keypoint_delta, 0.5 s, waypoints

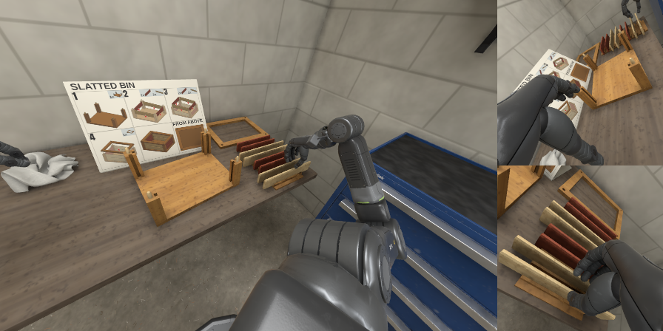R 218 379 485, 0 100 0, -56 0 83, 24, tips 15 27 124, 21 67 125, 4 66 125, -12 67 122, -27 69 109. L -425 265 191, 20 94 29, -53 35 -77, 96, tips 15 12 123, 21 -106 124, 4 -106 125, -13 -107 122, -28 -104 102. Base. Head -54 36. Camera 478, 8 65 76, 99 -13 0

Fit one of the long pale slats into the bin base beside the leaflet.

R500512500494500508506500492t500506499i500497499m500498499r500498500l500498500 L500500499 B500500500 E501500
